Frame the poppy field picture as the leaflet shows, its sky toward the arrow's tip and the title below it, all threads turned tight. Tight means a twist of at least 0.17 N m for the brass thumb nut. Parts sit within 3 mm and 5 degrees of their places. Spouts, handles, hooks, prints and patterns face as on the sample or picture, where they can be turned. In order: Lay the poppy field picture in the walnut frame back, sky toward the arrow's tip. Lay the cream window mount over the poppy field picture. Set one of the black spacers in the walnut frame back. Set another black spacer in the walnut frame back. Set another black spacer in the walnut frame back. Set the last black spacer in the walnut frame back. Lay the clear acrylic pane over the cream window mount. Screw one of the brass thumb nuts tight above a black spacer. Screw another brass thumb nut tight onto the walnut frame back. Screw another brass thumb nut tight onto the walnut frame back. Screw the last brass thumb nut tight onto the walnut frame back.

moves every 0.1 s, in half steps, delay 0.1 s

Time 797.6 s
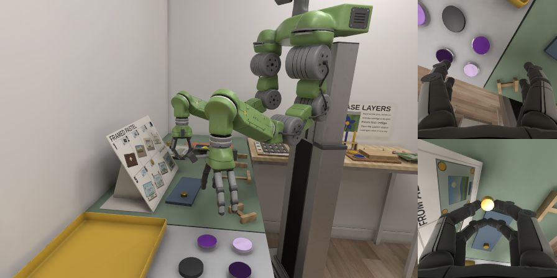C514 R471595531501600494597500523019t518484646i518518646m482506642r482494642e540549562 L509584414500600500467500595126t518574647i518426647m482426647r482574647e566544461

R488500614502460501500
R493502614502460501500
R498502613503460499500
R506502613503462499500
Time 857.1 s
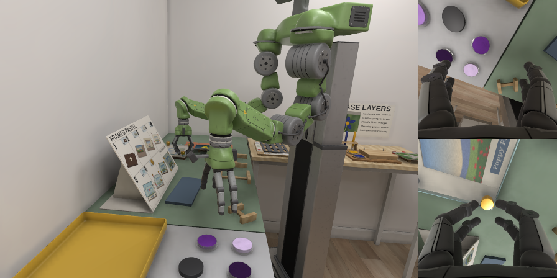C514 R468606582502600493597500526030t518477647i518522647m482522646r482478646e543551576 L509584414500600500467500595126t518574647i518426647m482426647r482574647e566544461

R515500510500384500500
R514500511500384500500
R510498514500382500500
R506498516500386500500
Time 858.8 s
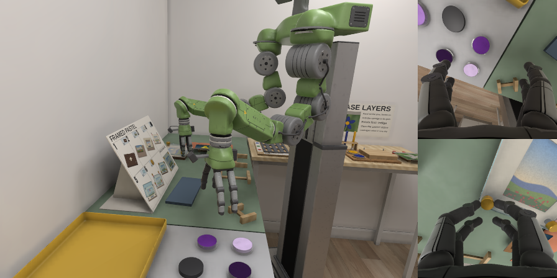C514 R471605588508600502474500597023t518481647i518520647m482516646r482483646e543543576 L509584414500600500467500595126t518574647i518426647m482426647r482574647e566544461

Rt500509497i500486495m500490496r500510496
Rt500509496i500485494m500490496r500510496
Rt500510496i500485495m500492497r500508497
Rr500504499
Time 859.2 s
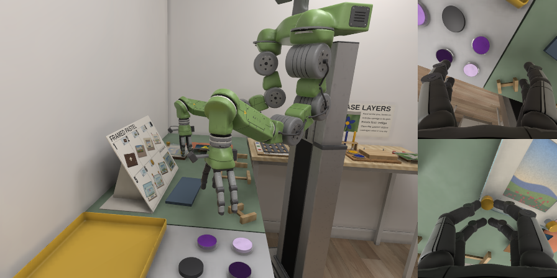C514 R471606588508600502474500597020t518482646i518518646m482507643r482492642e543543576 L509584414500600500467500595126t518574647i518426647m482426647r482574647e566544461

R503498499500512500500e500486500 Le498502499
R502498497500536500500
R503498492500564500500
R500500488499592502500
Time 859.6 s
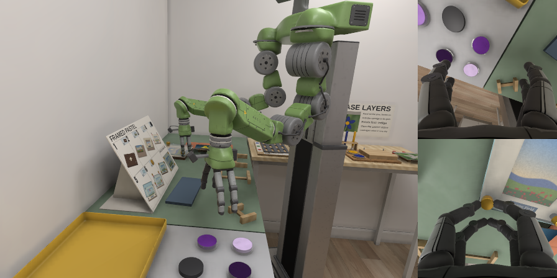C514 R471606587508600501490500600020t518482646i518518646m482506643r482493643e543542576 L509584414500600500467500595126t518574647i518426647m482426647r482574647e566544461

R498500484500610500500
R495498485500618500500
R491498487500618500500
R488500490500618500500
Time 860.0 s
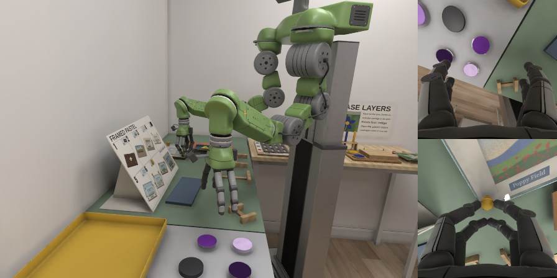C514 R470606584506600495563500578020t518482646i518518647m482506643r482493643e543545576 L509583414500600500467500595126t518574647i518426647m482426647r482574647e566544461

R488500492500616500500
R486498496500616500500
R484498499500618500500
R483498504500618500500
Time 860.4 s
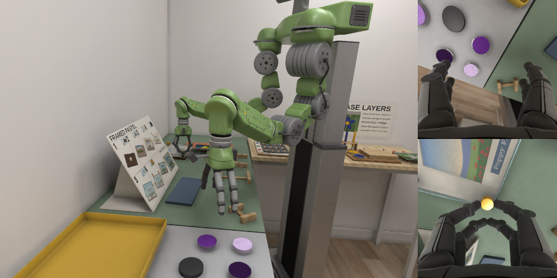C514 R467606582501600492600500506020t518482646i518518647m482506643r482493643e543550576 L509584414500600500467500595126t518574647i518426647m482426647r482574647e566544461

R486498507500618500500
R487498509500618500500
R490500512500618500500
R493500515500616500500
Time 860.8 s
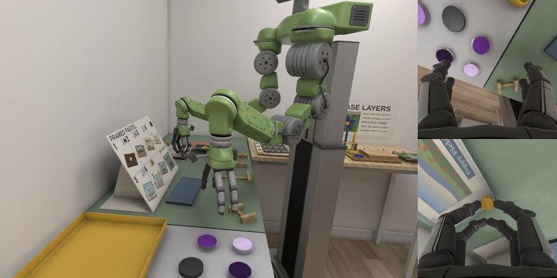C514 R464606583495600494571500430020t518482646i518518647m482506643r482493643e543554576 L509584414500600500467500595126t518574647i518426647m482426647r482574647e566544461

R496498517500618500500
R498500518501618498500
R501500517501618498500
R505498518500618500500
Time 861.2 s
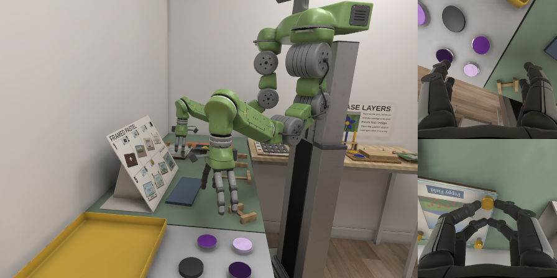C514 R462606587493600500496500400020t518483646i518518647m482506643r482493643e542557576 L509584414500600500467500595126t518574647i518426647m482426647r482574647e566544461

R509498515502618501500
R512500515500618500500
R514500511500618500500
R516498508500616500500
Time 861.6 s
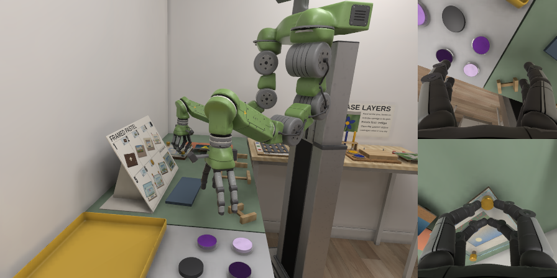C514 R464606590495600505429500429020t518483646i518518647m482506643r482493643e542559576 L509584414500600500467500595126t518574647i518426647m482426647r482574647e566544461

R518498505500616500500
R518498502500618500500
R517500499500614500500
R517500496500604500500
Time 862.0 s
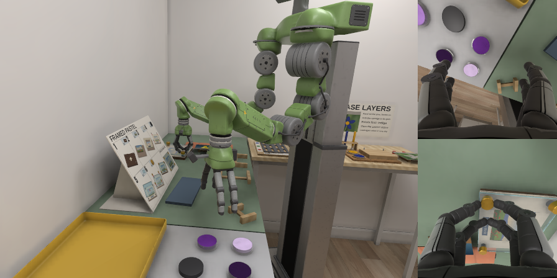C514 R468606591501600507401500515020t518482646i518518647m482506643r482493643e542560576 L509584414500600500467500595126t518574647i518426647m482426647r482574647e566544461

R512498496500584500500t500505498i500491497m500499499r500501499
R507498497498552499500t500501500i500499500m500499500r500501500
R506498499498524499500t500499500i500501500m500501500r500499500
R503498499500508500500t500499500i500502500m500502500r500498500
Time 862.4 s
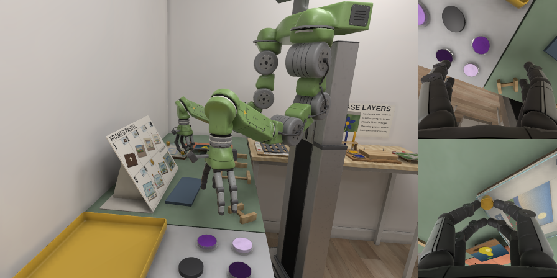C514 R470606590505600506421500561022t518481647i518519647m482507643r482493643e541561576 L509584414500600500467500595126t518574647i518426647m482426647r482574647e566544461

Rt500498500i500502500m500503500r500497500
Rt500498499i500503499m500503500r500497500
Rt500497499m500503500r500497500
Rt500499500i500502500m500508502r500492502
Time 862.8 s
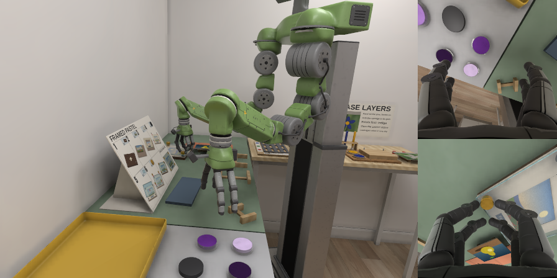C514 R470606590505600506422500563027t518479646i518521647m482510643r482490643e541561576 L509584414500600500467500595126t518574647i518426647m482426647r482574647e566544461

R502500501500488500500m500509503r500491503
R498500503500464500500m500509503r500491503
R494500506500432500500m500506502r500494502
R488498507500404500500m500504501
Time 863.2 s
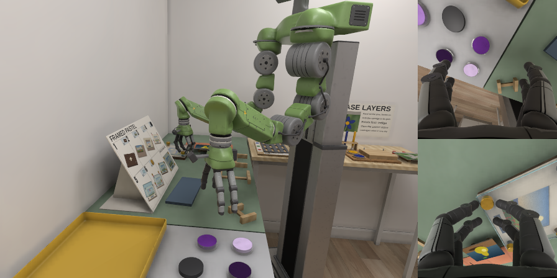C514 R469606590504600507413500548029t518478646i518523647m482519646r482481646e541561576 L509584414500600500467500595126t518574647i518426647m482426647r482574647e566544461

R485498505500386500500
R484498499500378500500r500499500
R486498496500378500500r500499500
R487498494500378500500m500501500
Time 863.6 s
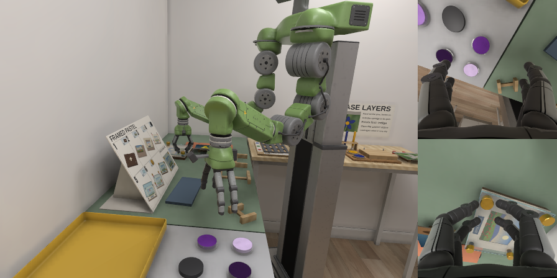C514 R466606591499600508402500481029t518478647i518523647m482521646r482479646e541560576 L509584414500600500467500595126t518574647i518426647m482426647r482574647e566544461

R487498491499378502500
R489498488499378502500
R494500484500378500500
R498500484500378500500
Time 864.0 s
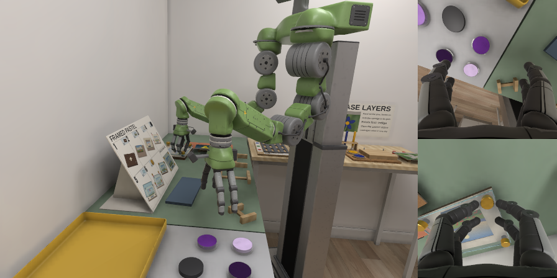C514 R463606588493600503462500408029t518478647i518523647m482522646r482478646e542559576 L509584414500600500467500595126t518574647i518426647m482426647r482574647e566544461

R502500482500378500500
R505498484499378502500
R508498484500378500500
R511498486500378500500
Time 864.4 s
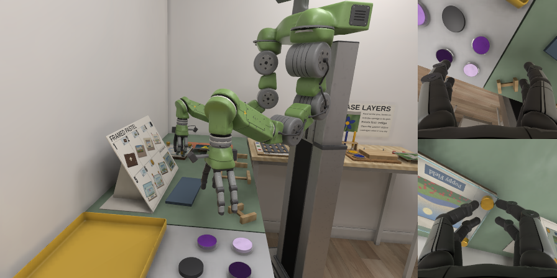C514 R463606585493600497546500411029t518478647i518523647m482522646r482478646e542557576 L509584414500600500467500595126t518574647i518426647m482426647r482574647e566544461

R515500488500378500500
R517500492499378502500
R518498495500378500500
R519498500500378500500
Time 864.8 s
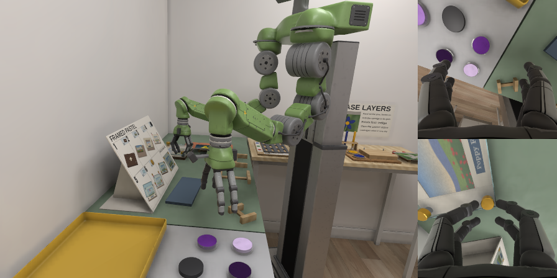C514 R466606582498600493597500478029t518478647i518523647m482522646r482478646e543554576 L509584414500600500467500595126t518574647i518426647m482426647r482574647e566544461

R519498503500376500500
R519500507500378500500
R516500508500382500500
R512500510500392500500
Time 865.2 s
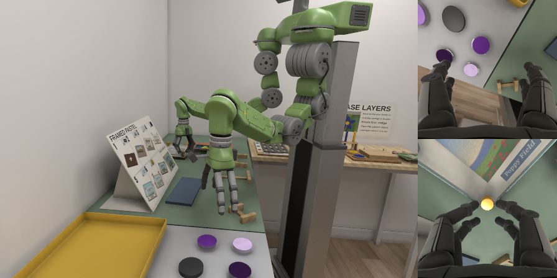C514 R469606583504600494580500560029t518478647i518523647m482522646r482478646e543550576 L509584414500600500467500595126t518574647i518426647m482426647r482574647e566544461

R508498510500412500500
R505498508500444500500
R502498504500474500500
hold
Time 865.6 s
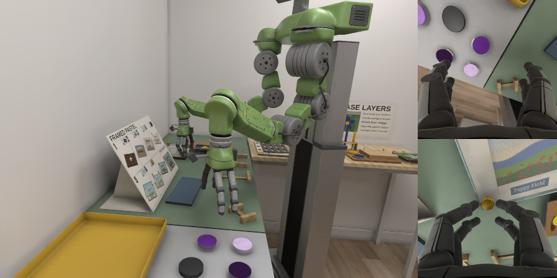C514 R471606585507600497538500592029t518478647i518523647m482522646r482478646e543547576 L509584414500600500467500595126t518574647i518426647m482426647r482574647e566544461

R502500501500498500500
hold
hold
R503498499t501505500i500495500m500496500r500504500
hold
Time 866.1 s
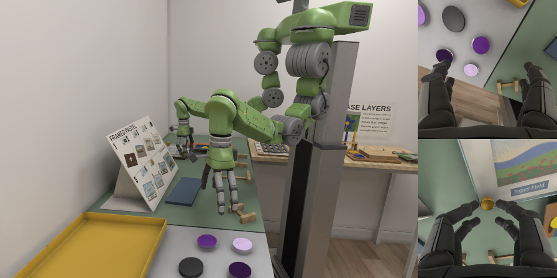C514 R471606585507600498536500593029t518478647i518523647m482522646r482478646e543547576 L509584414500600500467500595126t518574647i518426647m482426647r482574647e566544461

Rt500505500i500494500m500496500r500504500
Rt499500500i500499500m500496500r500504500
Rm500496500r500504500
Rt500504499i500494498m500497499r500503499
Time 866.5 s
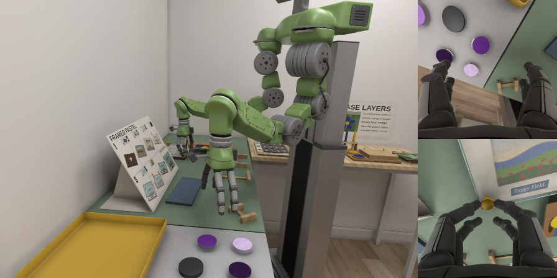C514 R471606585507600498536500593023t518481647i518520647m482518646r482482646e543547576 L509584414500600500467500595126t518574647i518426647m482426647r482574647e566544461

Rt501508497i500488496m500493497r500507497
Rt501511496i500484494m500490495r500511495
Rr500509496
Rm500494498
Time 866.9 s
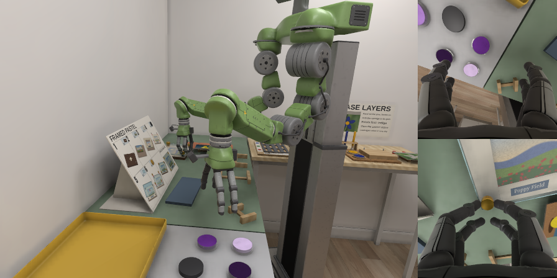C514 R471606585507600498536500593020t519483646i518519647m482511644r482490644e543547576 L509584414500600500467500595126t518574647i518426647m482426647r482574647e566544461

R503498499500512500500t500510497m500498500r500502500
R499500497500538500500
R497500493500568500500
R492498490499596502500
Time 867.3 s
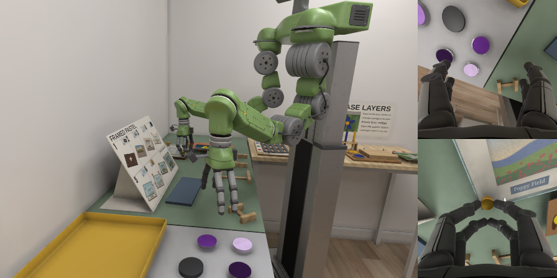C514 R471606584507600497547500588020t519483647i518518646m482507643r482493643e543548576 L509584414500600500467500595126t518574647i518426647m482426647r482574647e566544461

R489500491500614500500
R485500493500622500500
R485498497500622500500
R484498499500624500500
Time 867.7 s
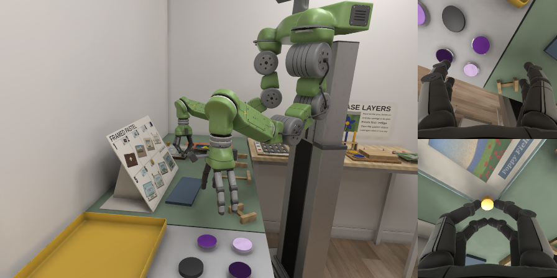C514 R468606582503600493595500533020t519483647i518518646m482507643r482493643e543552576 L509583414500600500467500595126t518574647i518426647m482426647r482574647e566544461

R485500505500624500500
R486500507500622500500
R488498511500622500500
R489498514500622500500
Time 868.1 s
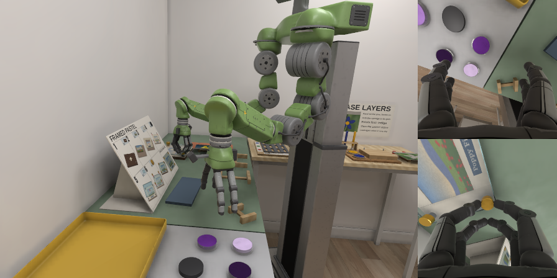C514 R465606583496600493586500448020t519483647i518518646m482507643r482493643e542556576 L509584414500600500467500595126t518574647i518426647m482426647r482574647e566544461

R492500516500622500500
R496498517500622500500
R501498517500622500500
R505500518500622500500
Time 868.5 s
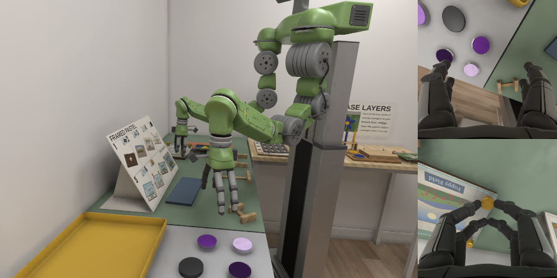C514 R463606586493600499515500401020t519483647i518519646m482507643r482493643e542558576 L509584414500600500467500595126t518574647i518426647m482426647r482574647e566544461

R508500517500624500500
R511498516500622500500
R513498513500622500500
R515500510500622500500
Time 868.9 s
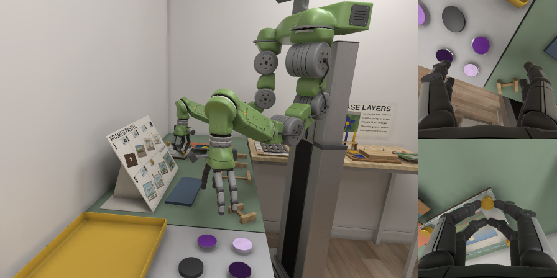C514 R463606589494600504442500418020t519483647i518519646m482507643r482493643e542560576 L509584414500600500467500595126t518574647i518426647m482426647r482574647e566544461

R517500506500624500500
R518498502500622500500
R517500499500618500500
R517500496500608500500
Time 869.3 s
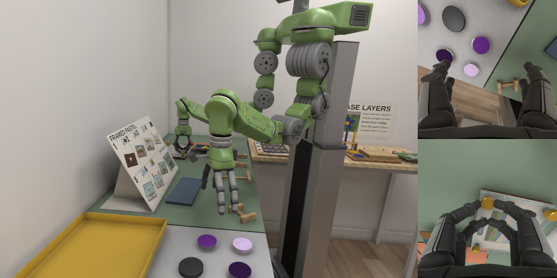C514 R467606591500600508400500502020t519483647i518518646m482507643r482493643e541561576 L509584414500600500467500595126t518574647i518426647m482426647r482574647e566544461

R512498496500586500500t500506498i500492498m500499500r500501500
R507498497500554500500t500501500i500499500m500499500r500501500
R506498499500526500500t500499500i500501500m500501500r500499500
R503498499t500499500i500502500m500502500r500498500
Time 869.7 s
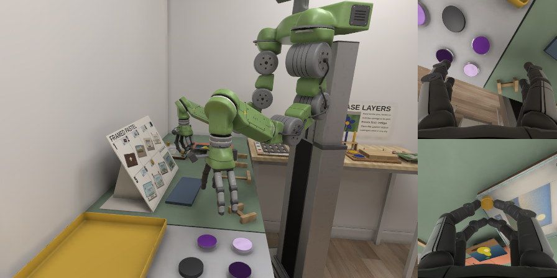C514 R469606590504600506420500559021t519482647i518519647m482508643r482493643e541562576 L509584414500600500467500595126t518574647i518426647m482426647r482574647e566544461

Rt500498500i500502500m500503500r500497500
Ri500503500m500503500r500497500
Rt500496500i500503500m500508502r500491502
Rt500498499i500501499m500509502r500490502
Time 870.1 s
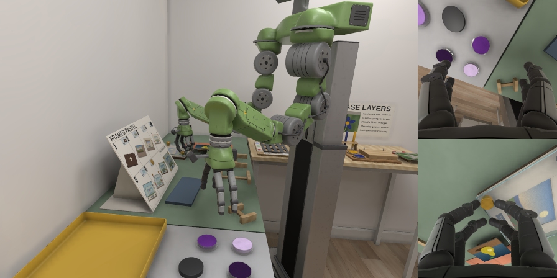C514 R470606590505600506422500563026t519479648i518521647m482510643r482491643e541562576 L509583414500600500467500595126t518574647i518426647m482426647r482574647e566544461

Rm500509503r500490503
Ri500499500m500507502r500493502
R501500503500490500500i500500501
R498500503500466500500
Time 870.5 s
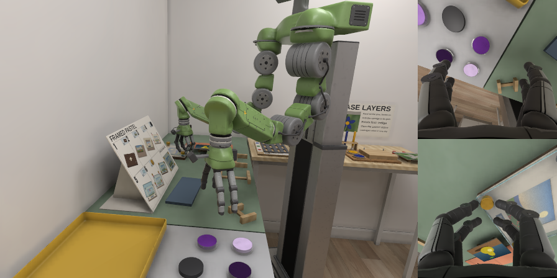C514 R470606590505600506422500562029t519477647i518522646m482520646r482480646e541562576 L509584414500600500467500595126t518574647i518426647m482426647r482574647e566544461

R494498506500436500500
R490498505500408500500
R488498504500392500500r500499500
R486500500500384500500
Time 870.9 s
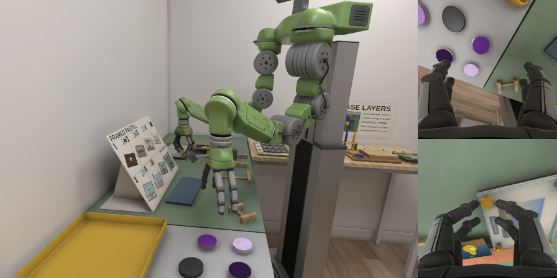C514 R468606591502600508403500526029t519477647i518522647m482522646r482478646e541562576 L509584414500600500467500595126t518574647i518426647m482426647r482574647e566544461

R485498497500384500500
R487498494500384500500
R488498492500384500500
R490498489499384502500
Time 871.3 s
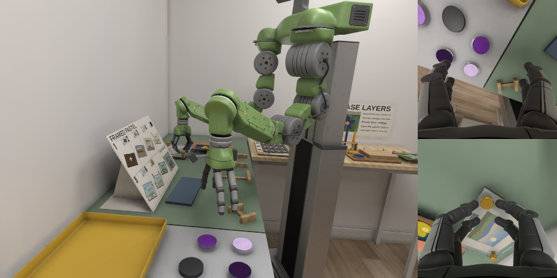C514 R465606590496600507416501446029t519477647i518522647m482522646r482478646e541561576 L509584414500600500467500595126t518574647i518426647m482426647r482574647e566544461

R493496486499384502500
R495498485500386500500
R498500484500386500500
R501498484500384500500
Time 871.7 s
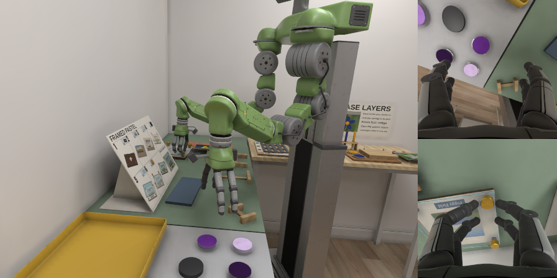C514 R463605587492600502482500402029t519477647i518522647m482522646r482477646e542560576 L509584414500600500467500595126t518574647i518426647m482426647r482574647e566544461

R505498484500384500500
R510498485500384500500
R513498487500384500500
R515498491500384500500
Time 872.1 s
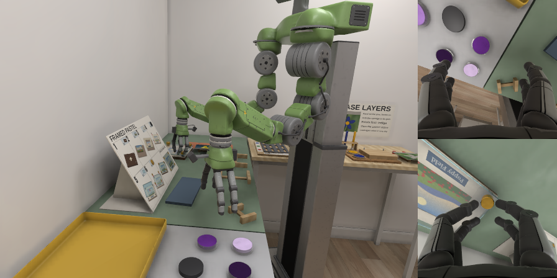C514 R463605584494600496560500420029t519477647i518522647m482522646r482477646e542558576 L509584414500600500467500595126t518574647i518426647m482426647r482574647e566544461

R516500494500384500500
R517500496500384500500
R518500497500384500500
R518498502500384500500
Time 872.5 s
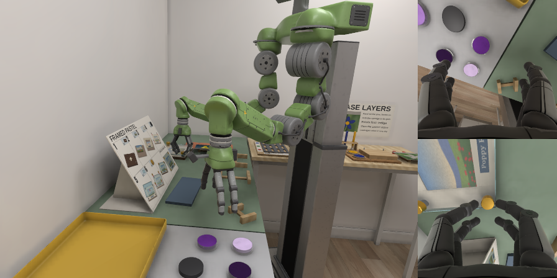C514 R466605582499600493600500490029t519477647i518522647m482522646r482477646e542555576 L509584414500600500467500595126t518574647i518426647m482426647r482574647e566544461

R517498506498384499500
R516496508498384499500
R514498511499388502500
R510498514499396502500
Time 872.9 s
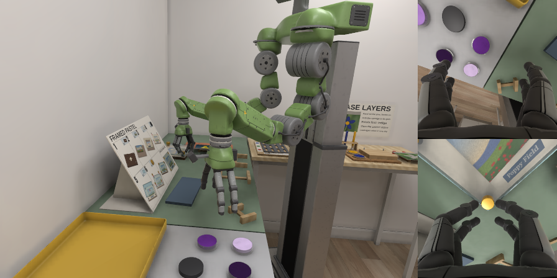C514 R470605583506600494575500566029t519477647i518522647m482522646r482477646e542551576 L509584414500600500467500595126t518574647i518426647m482426647r482574647e566544461

R507500512500418500500
R505498508500448500500
R502500504500474500500
Re503482499
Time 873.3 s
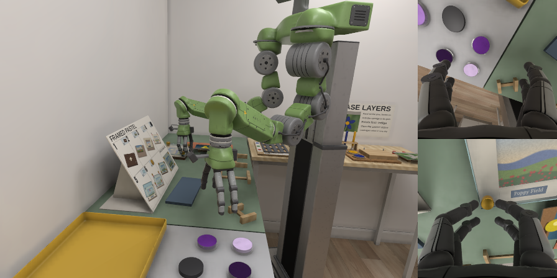C514 R471605585507600498525500597029t519477647i518522647m482522646r482477646e543548576 L509584414500600500467500595126t518574647i518426647m482426647r482574647e566544461

R503498499
R503498499
hold
hold
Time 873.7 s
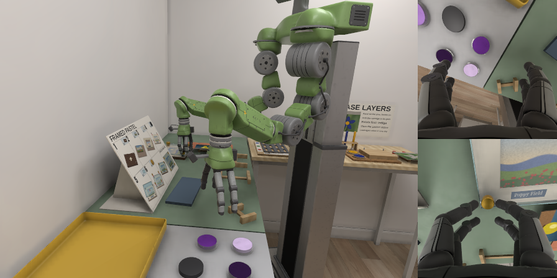C514 R471605585508600498521500598029t519477647i518522647m482522646r482477646e543547576 L509584414500600500467500595126t518574647i518426647m482426647r482574647e566544461

R503498502
R504498500t500505500i500494499m500496500r500505500
hold
Rt500505500i500494499m500496500
Rt500505500i500500499m500496500r500505500
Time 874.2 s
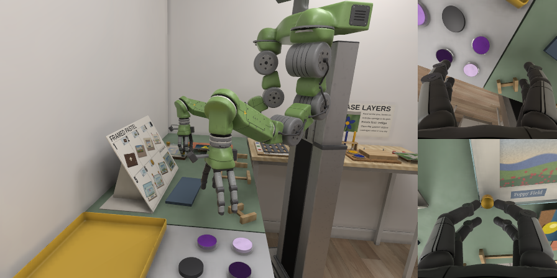C514 R471605585508600498521500598022t519481647i518519647m482519646r482481646e543547576 L509583414500600500467500595126t518574647i518426647m482426647r482574647e566544461

Rt500503499i500495499m500496499r500504499
Rt500513495i500480492m500483493r500517493
Rt500520490i500469485m500473486r500527486
R502500501t500518491i500471486m500479489r500522489
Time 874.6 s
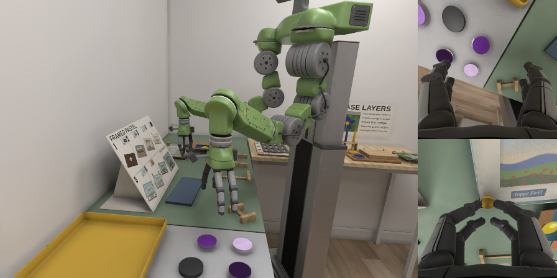C514 R471605585507600498522500598016t519485646i518517646m482508643r482492643e543547576 L509584414500600500467500595126t518574647i518426647m482426647r482574647e566544461

Rt500513495i500479491m500489495r500512495
Rt500512495i500479491m500489495
Rt500511496i500481492m500490496r500510496
Rt500509496i500483493m500492497r500508496
Rt500507497i500486495m500494498r500505498
R503508499t500512495i500479491m500488494r500512494
R503512499t500517492i500472486m500481490r500518490
R501516498500512500500t500517491i500471485m500480489r500520489
